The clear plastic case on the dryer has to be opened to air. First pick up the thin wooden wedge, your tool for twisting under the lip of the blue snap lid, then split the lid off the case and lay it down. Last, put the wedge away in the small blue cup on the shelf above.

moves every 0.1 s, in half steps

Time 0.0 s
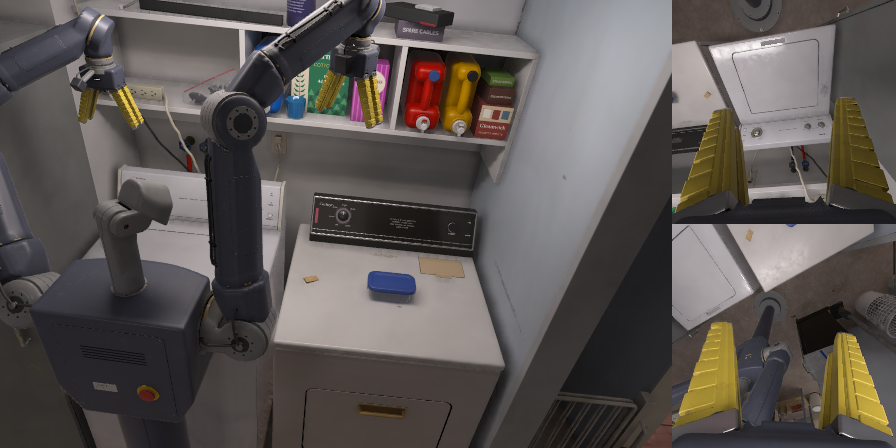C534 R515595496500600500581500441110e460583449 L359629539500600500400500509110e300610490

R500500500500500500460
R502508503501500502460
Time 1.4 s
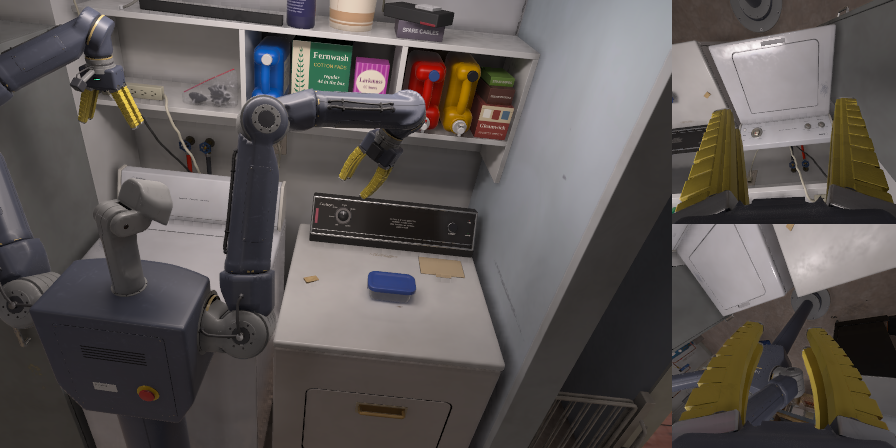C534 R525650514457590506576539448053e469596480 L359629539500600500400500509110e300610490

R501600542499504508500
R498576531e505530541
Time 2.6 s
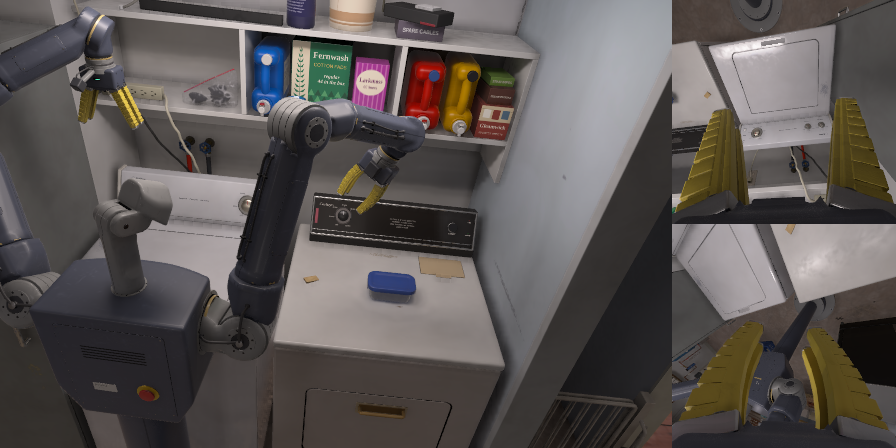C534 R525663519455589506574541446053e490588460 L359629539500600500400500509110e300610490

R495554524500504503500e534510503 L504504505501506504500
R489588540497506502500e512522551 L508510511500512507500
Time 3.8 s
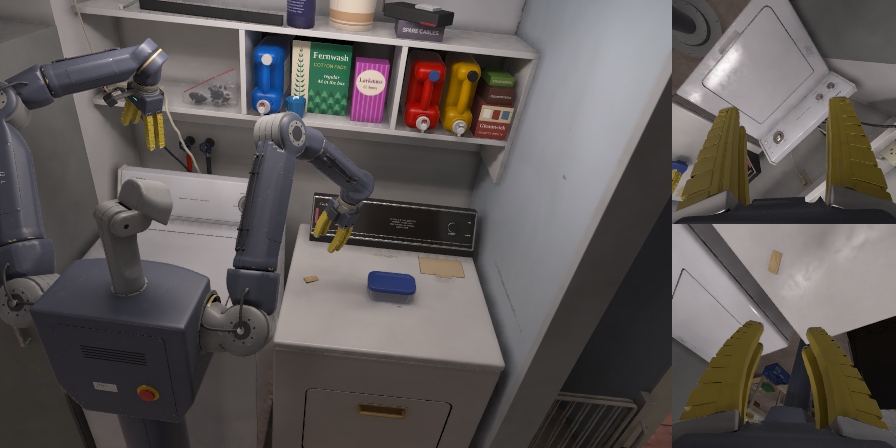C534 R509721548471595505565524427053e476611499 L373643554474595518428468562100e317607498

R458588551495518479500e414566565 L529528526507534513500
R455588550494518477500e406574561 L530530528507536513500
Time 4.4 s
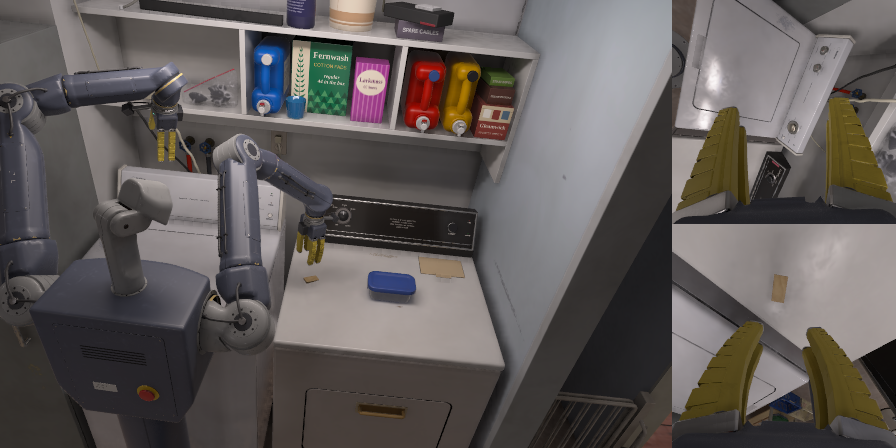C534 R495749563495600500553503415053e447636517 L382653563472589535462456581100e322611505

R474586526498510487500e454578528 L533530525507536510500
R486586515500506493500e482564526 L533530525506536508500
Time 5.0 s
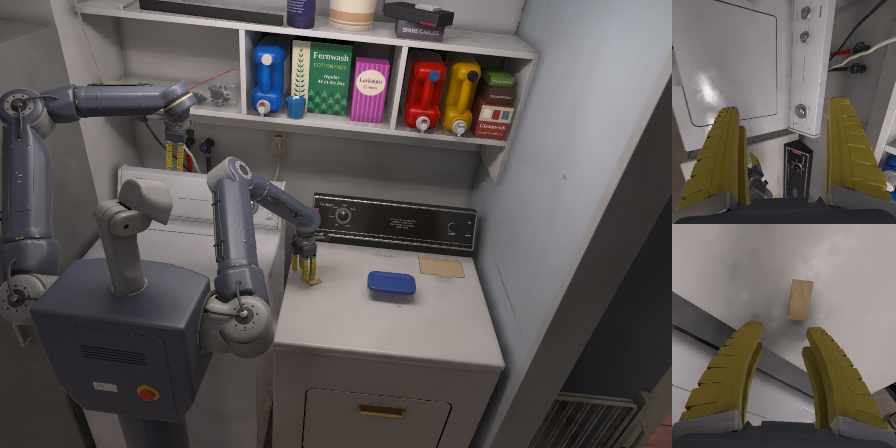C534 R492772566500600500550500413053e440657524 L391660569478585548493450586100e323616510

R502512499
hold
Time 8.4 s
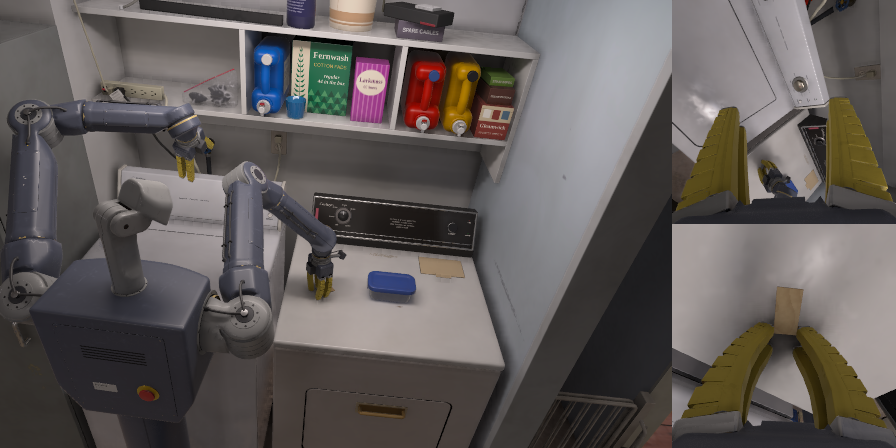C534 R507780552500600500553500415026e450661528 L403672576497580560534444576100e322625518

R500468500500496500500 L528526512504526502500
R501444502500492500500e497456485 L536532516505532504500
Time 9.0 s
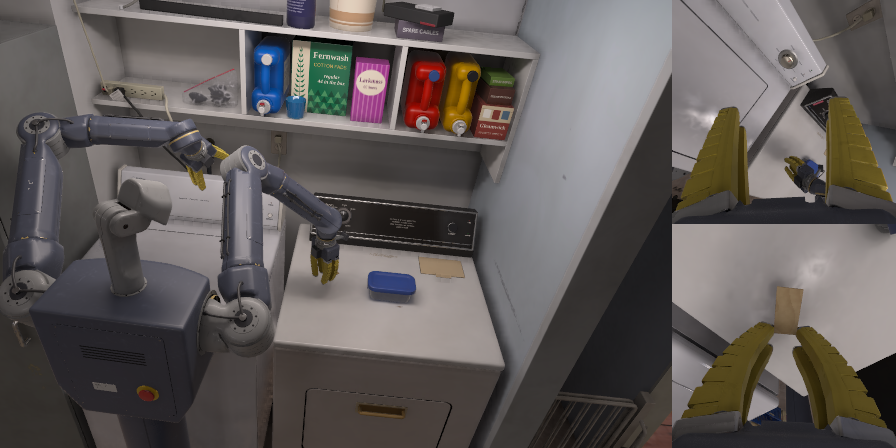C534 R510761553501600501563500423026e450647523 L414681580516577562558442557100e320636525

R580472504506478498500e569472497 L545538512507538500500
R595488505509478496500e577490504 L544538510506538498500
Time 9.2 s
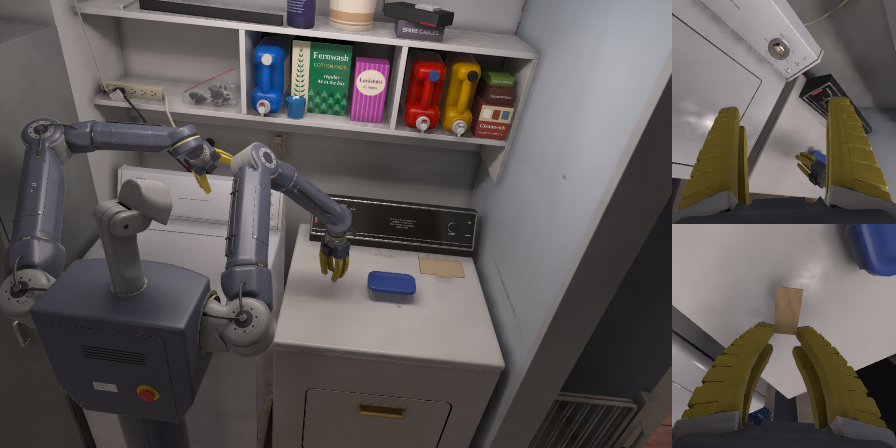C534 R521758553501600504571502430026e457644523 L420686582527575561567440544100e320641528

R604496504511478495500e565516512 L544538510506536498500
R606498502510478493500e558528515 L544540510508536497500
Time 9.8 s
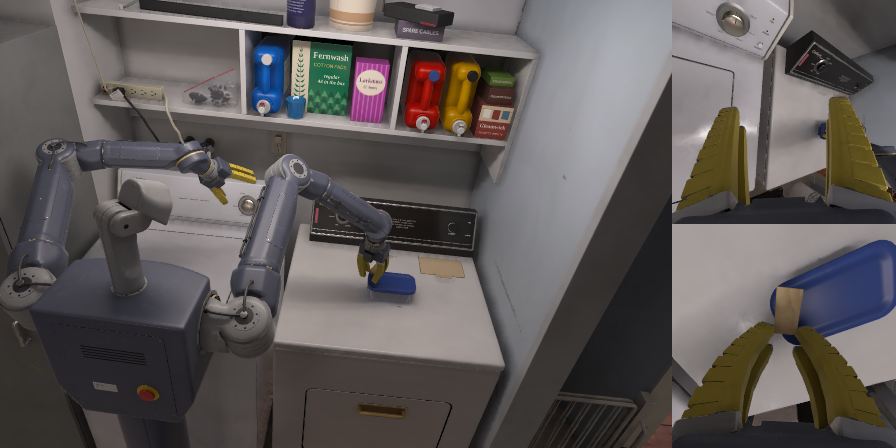C534 R555757554504599515586504450026e479652526 L435699584552569551577436509100e320658535

R604496504510478493500 L550542501510536493500
R604496504511478495500 L552542500511536495500
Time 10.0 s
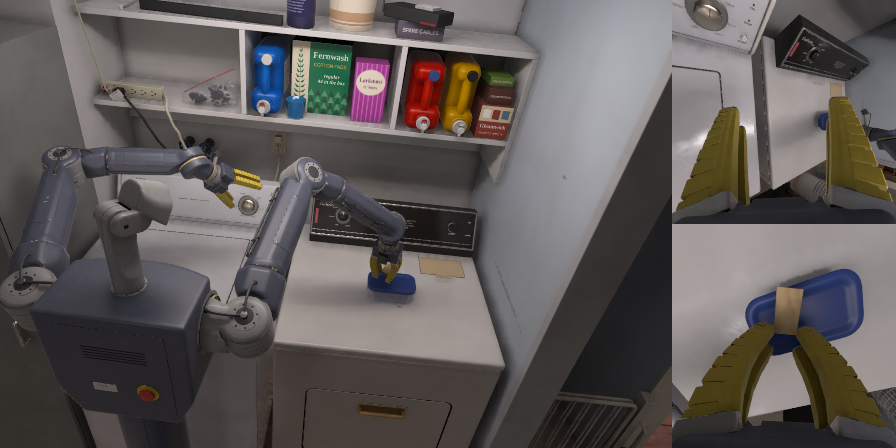C534 R566756555505598518590503457026e489653525 L440704584560566546575434496100e321664537

R607496504511478495500 L553544498511536495500
R607498504511478495500e604510469 L554544496511536492500e518554514
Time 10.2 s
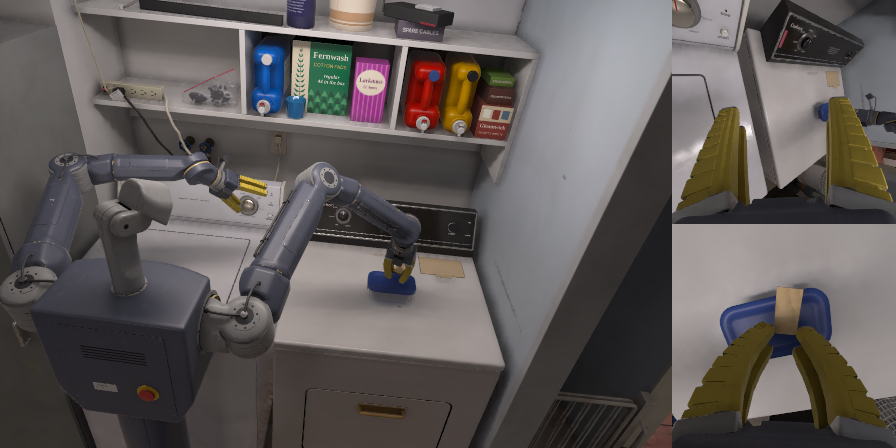C534 R577756555505597522594503465026e500654522 L446708584567563540573434483100e323670539

R604498504511478495500e603512465 L553546494511534492500
R602498505511478495500e599520463 L554546493514534492500
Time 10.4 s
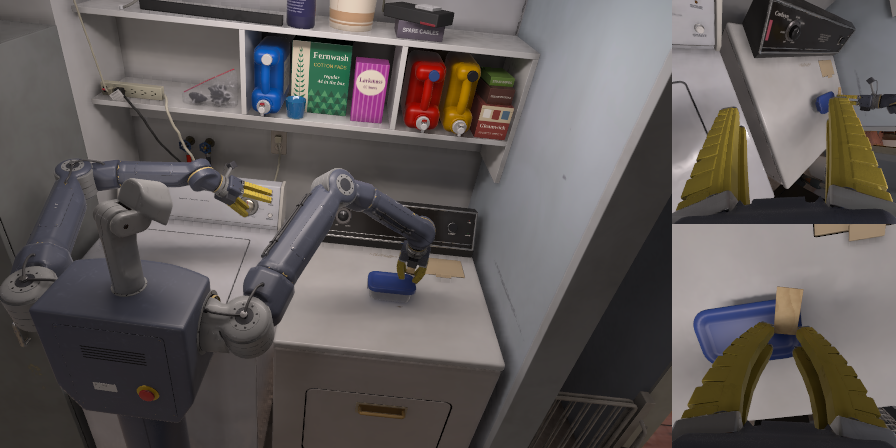C534 R588756556505596526596503473026e511655519 L452713583573560534568433472100e325675540

R601500506511476495500e592532463 L557548491514534492500
R594504506511476495500e579550470 L557550491516532491500
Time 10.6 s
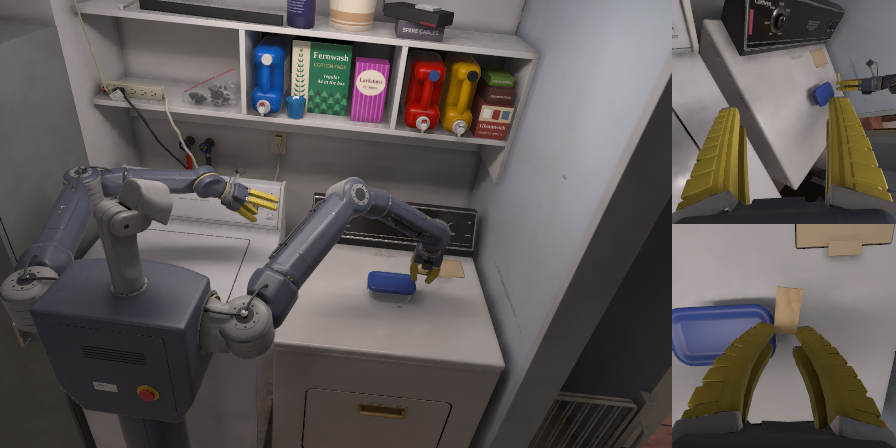C534 R596756556504596529598502480026e522659515 L457717582577557529564433462100e328682541

R576518506509476496500e568558475 L558550488517532490500
R554534510506474495500e556564479 L560550484517532490500
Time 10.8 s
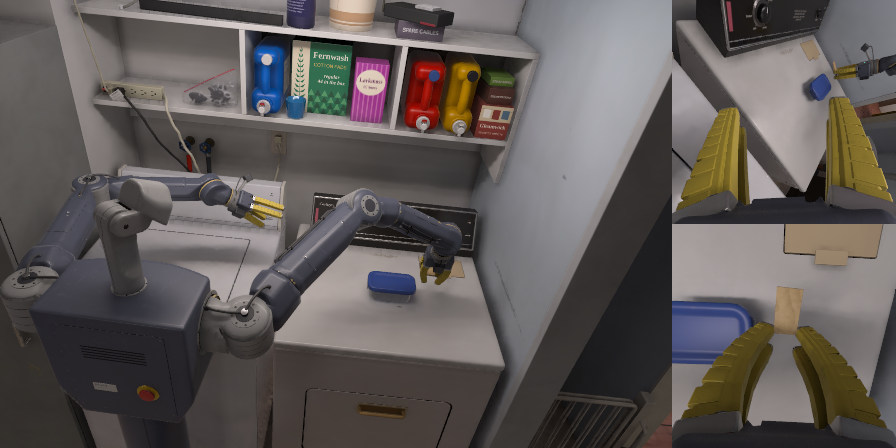C534 R607758557502595532600501491026e529666512 L465724581583552521554434448100e332688542

R530546510505472496500e539568489 L560550481519530491500
R510550510503474500500e522568496 L561552478521530492500
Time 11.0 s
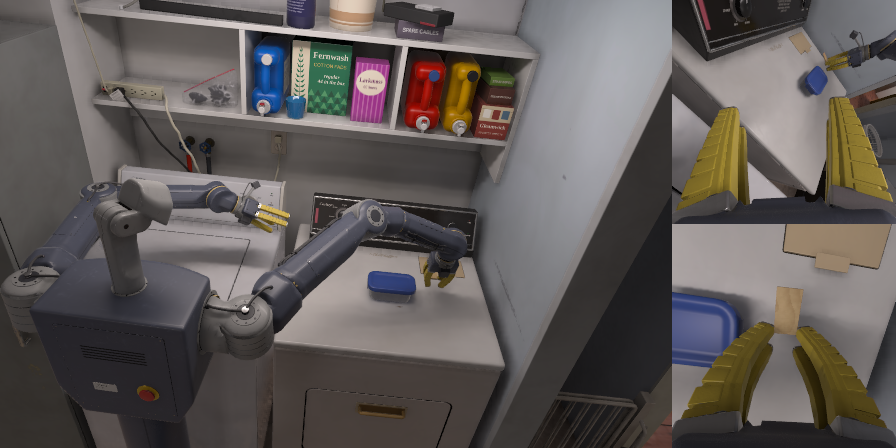C534 R609763558499594533600500502026e534673510 L471729579586548515546436438100e337695543

R502542506503482500500e512554499 L564554476523528491500
R501528504502488499500 L564554476525526490500
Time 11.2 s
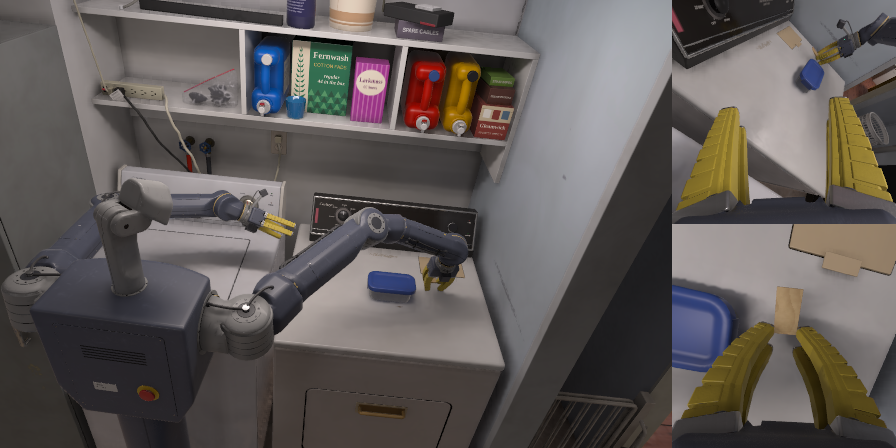C534 R609767558497594534600500508026e535679510 L478735576589544510537440429100e342703543

R498514504500494500500 L563554471527526490500
L565554470529524492500
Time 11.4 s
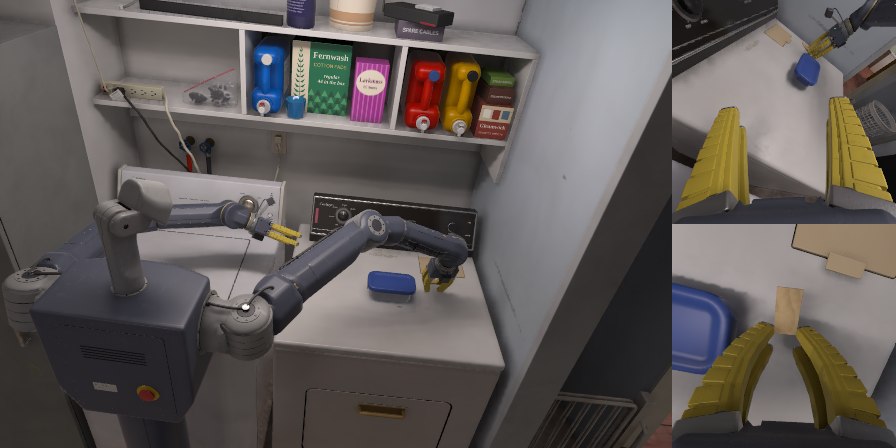C534 R609769559497594534600500510026e536681510 L485741573591540505528447420100e348712542

R500500500500500500500 L567554466530522493500
L567554463531520495500
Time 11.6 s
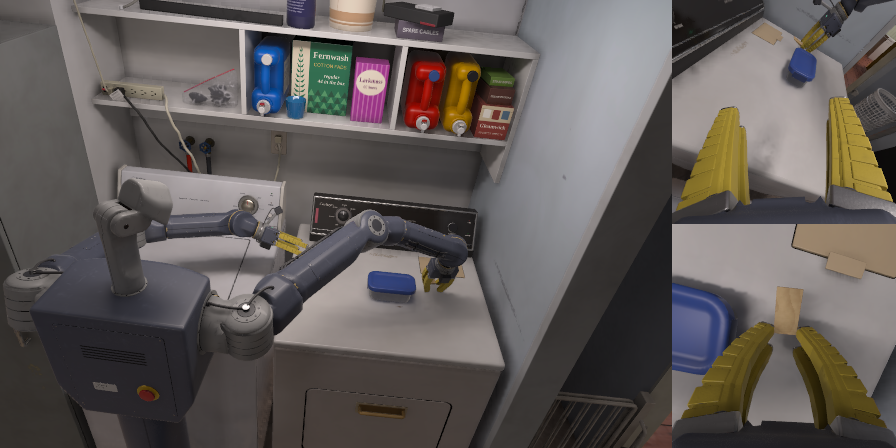C534 R609769559497594534600500510026e536681510 L490745570592538503522453414100e354720540

L566556462533518494500
L569556459534516495500
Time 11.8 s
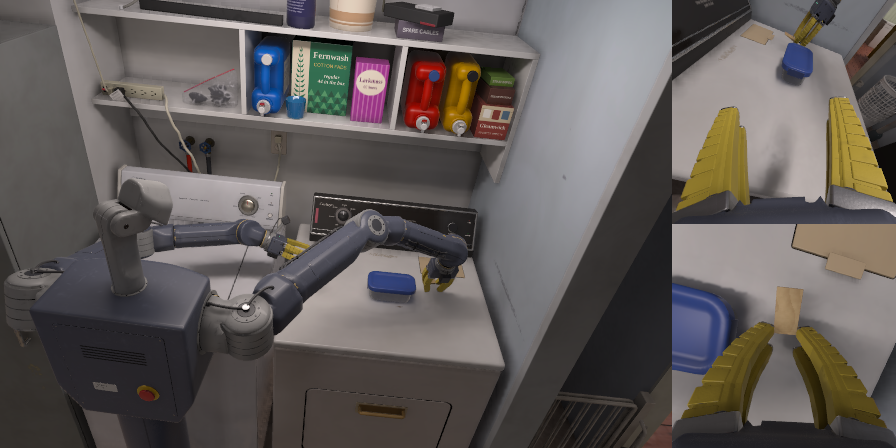C534 R609768559497594534600500510026e536681510 L499753565593535500513466407100e361726537

L568556458535512497500
L567552456536510499500
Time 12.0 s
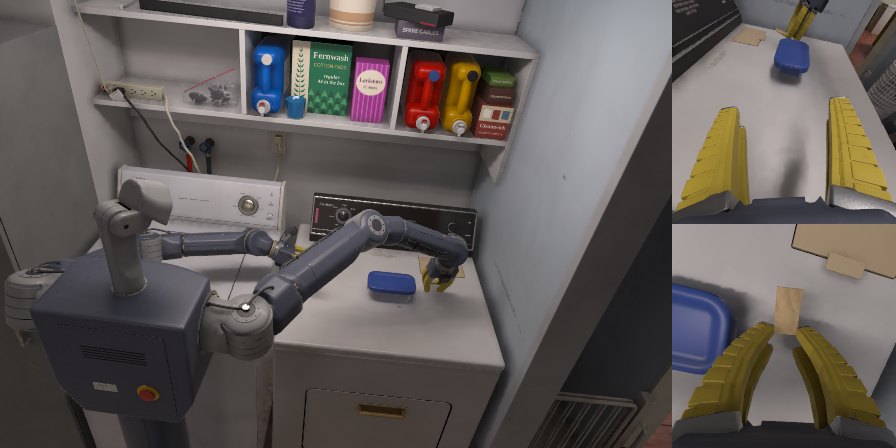C534 R609768559497594534600500510026e536681510 L507758560594535500508478403100e368731535

L562552455534508500500
L555546460530506500500
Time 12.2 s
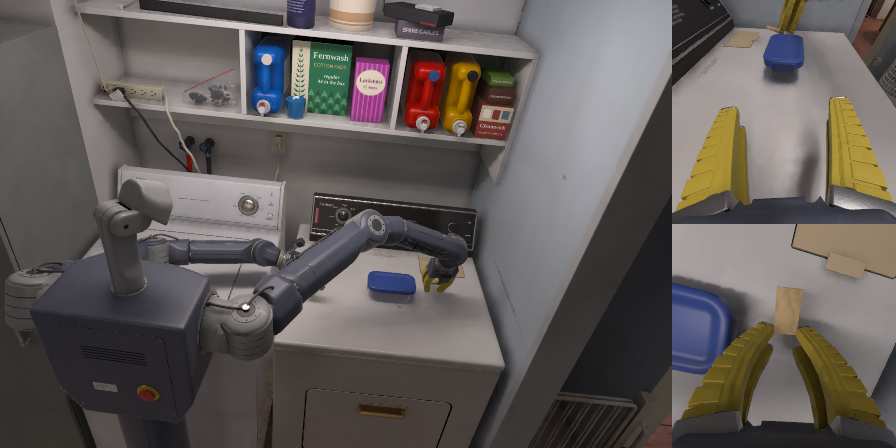C534 R609768559497594534600500510026e536681510 L513764556594534502505491401100e374734532

L540534471523504501500
L525520484514500499500
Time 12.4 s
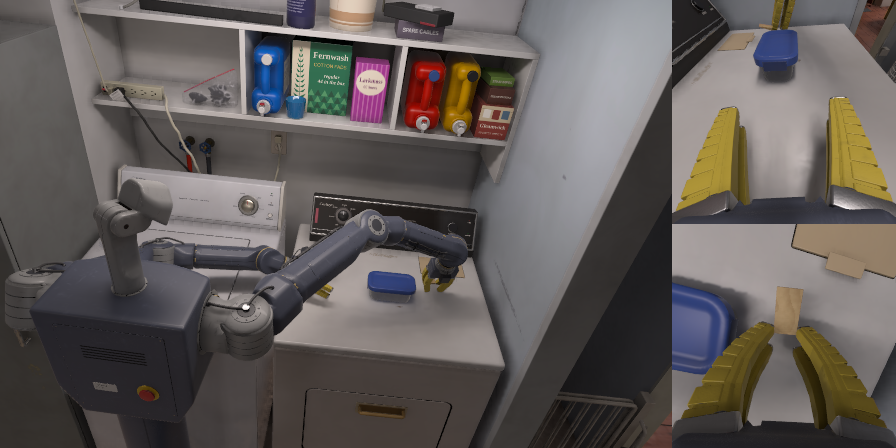C534 R609768559497594534600500510026e536681510 L517766553594534503504497400100e378735530

L511510492507500500500
hold
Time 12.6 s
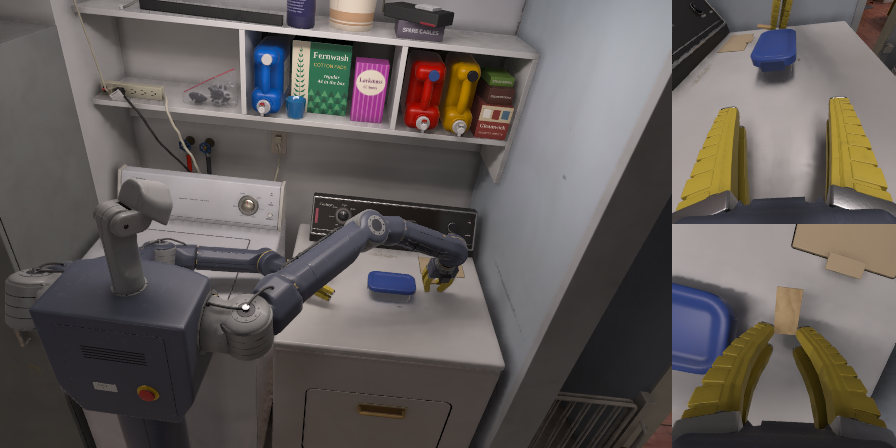C534 R609768559497594534600500510026e536681510 L518768552594534504504500400100e379735530

hold
hold
R493504500
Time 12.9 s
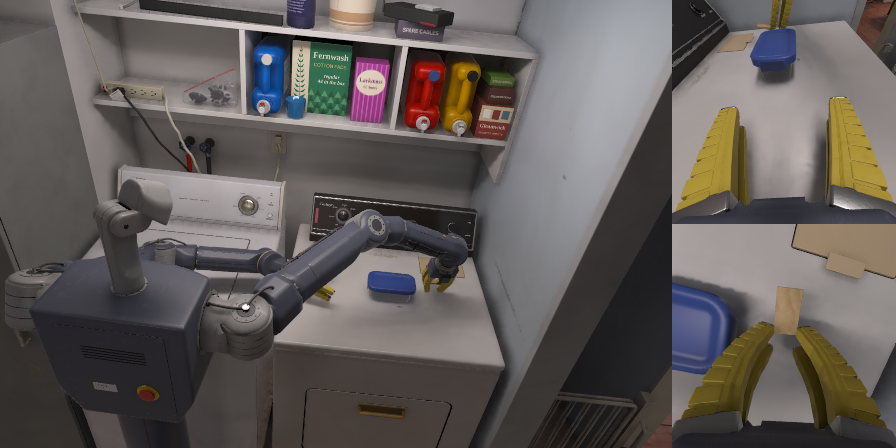C534 R609769559497594534600500510026e536681510 L518768552594534504504500400100e379735530

R486508501
R475510503
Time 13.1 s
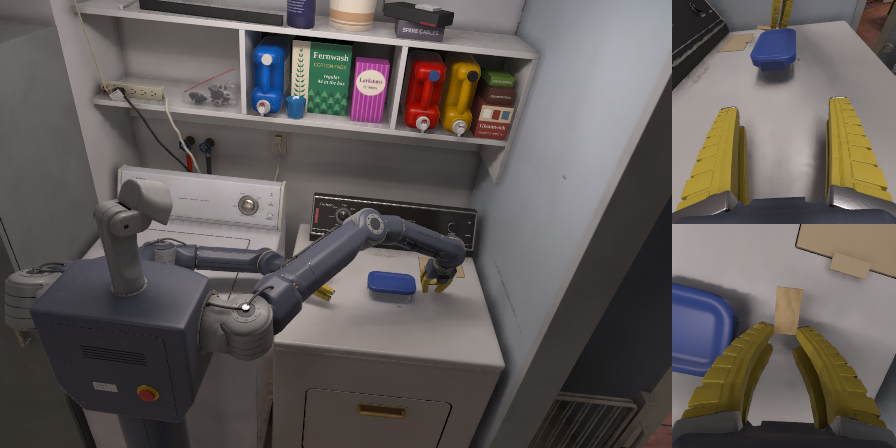C534 R607770559497594534600500510026e535681511 L518768552594534504504500400100e379735530

R468510503
R464508501
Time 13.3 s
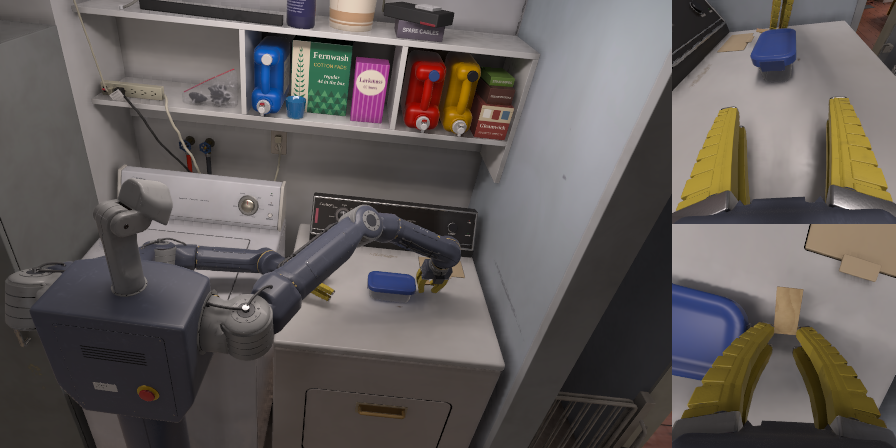C534 R603771559497594534600500510026e532679513 L518768552594534504504500400100e379735530

R463506500500498500500
R463502500e467488519
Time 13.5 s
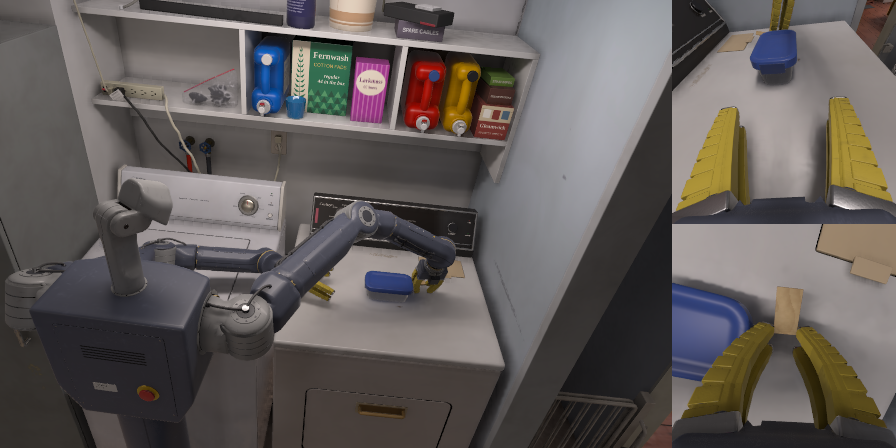C534 R599771559497594534599500510026e529677515 L518768552594534504504500400100e379735530

R464500499498496501500e462496523
R464500499e465496520
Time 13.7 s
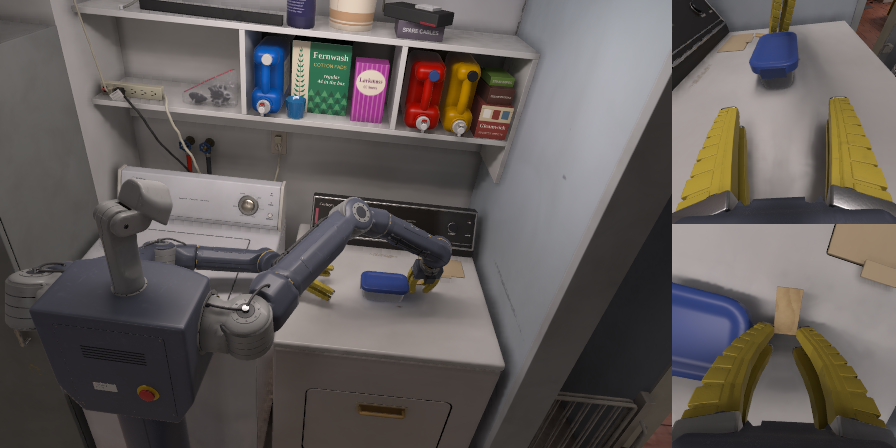C534 R596771559496594534599500511026e525677517 L518768552594534504504500400100e379735530

R466502497500498500500e469488515
R464500499500498500500
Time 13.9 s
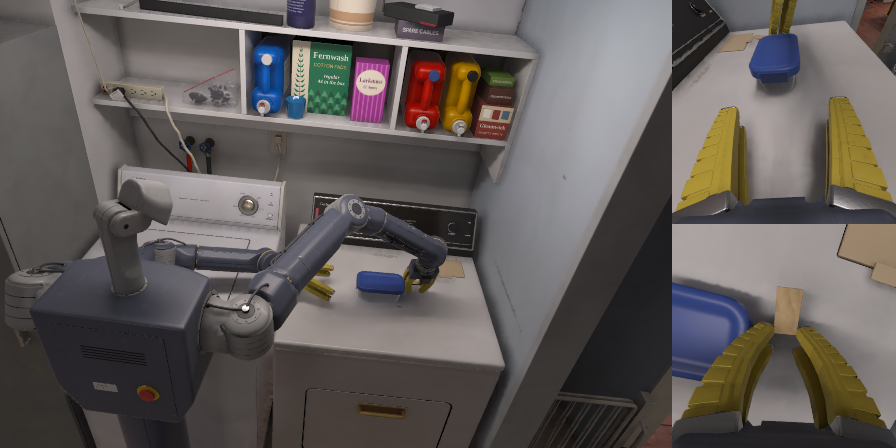C534 R592771559496594534599500512026e521675519 L518768552594534504504500400100e379735530

R465500496500496500500
R464500499
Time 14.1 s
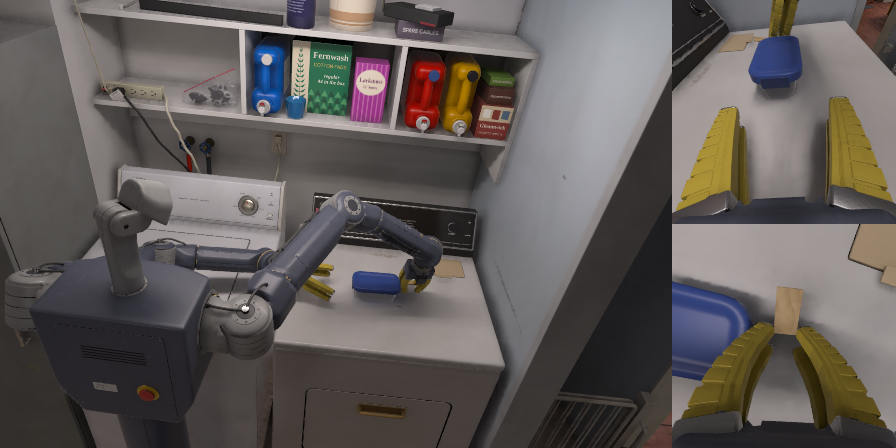C534 R588771558496594534599500513026e518674520 L518768552594534504504500400100e379735530

R466500497
R464500499498496501500
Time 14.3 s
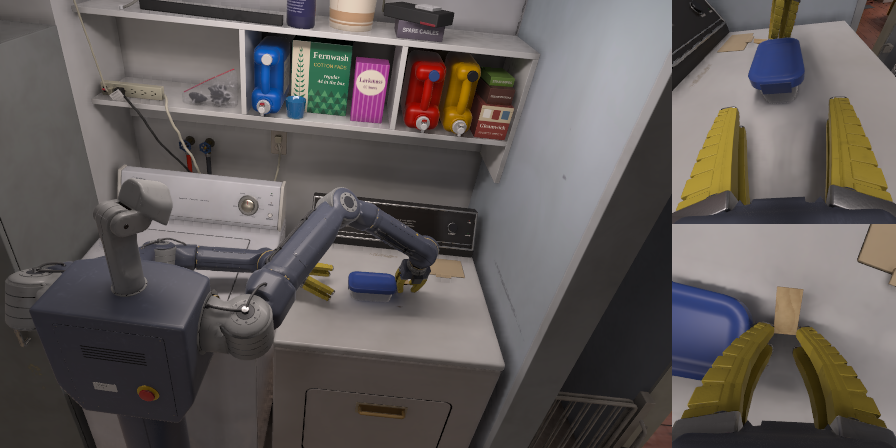C534 R585771558496594534599500514026e515672521 L518768552594534504504500400100e379735530

R464500499
R467500499
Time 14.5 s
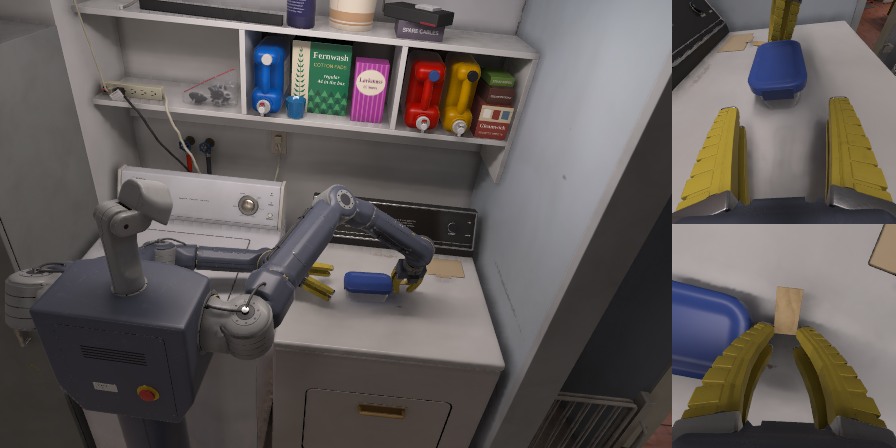C534 R581771558495594534599500515026e513670522 L518768552594534504504500400100e379735530

R470500500500498500500
R479500498
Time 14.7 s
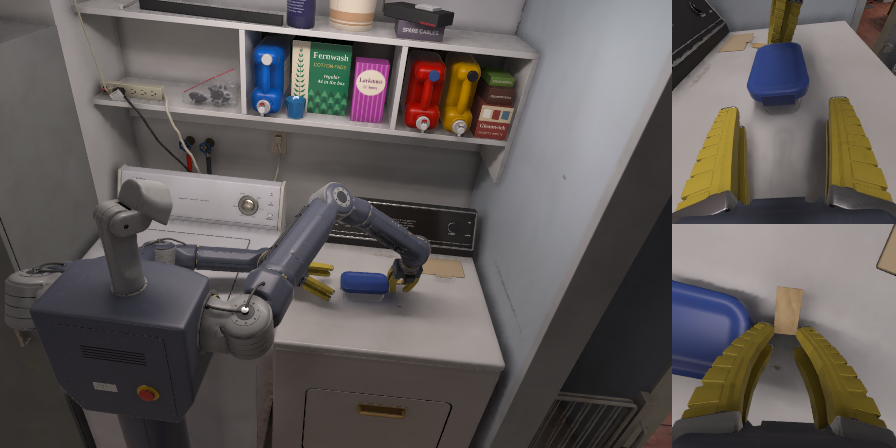C534 R578771558495594534599500516026e510669523 L518768552594534504504500400100e379735530

R487500499500498500500
R494500499
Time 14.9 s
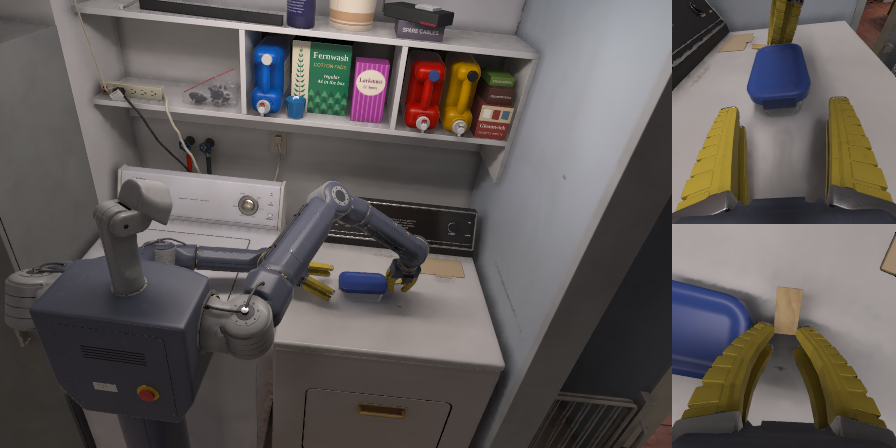C534 R577771558494594534599500516026e509669523 L518768552594534504504500400100e379735530

hold
hold
hold
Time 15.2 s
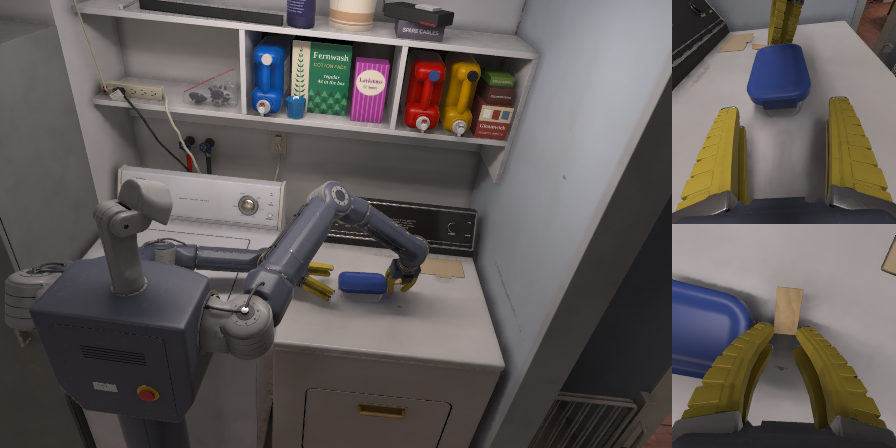C534 R577771558494594534599500516026e509669524 L518768552594534504504500400100e379735530

R505500496 L506506501
R509500491 L510512503
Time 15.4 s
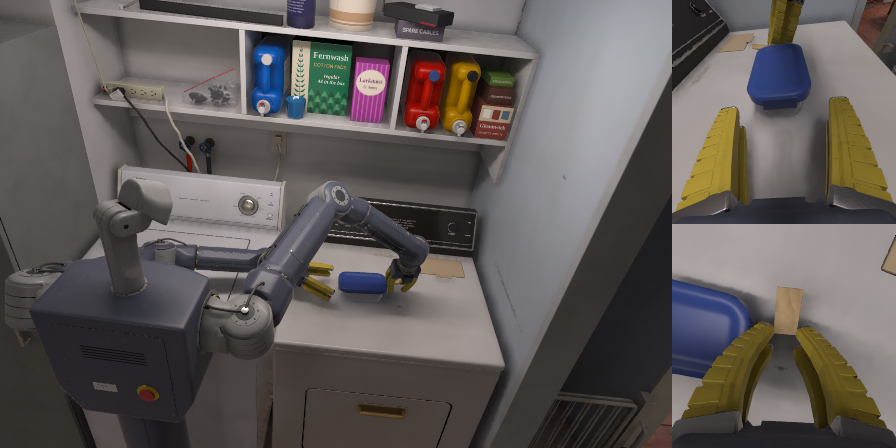C534 R577771557494594534599500516026e509669523 L518768552594534504504500400100e380735530

R512500479 L519522506
R513500463e521484488 L526530508
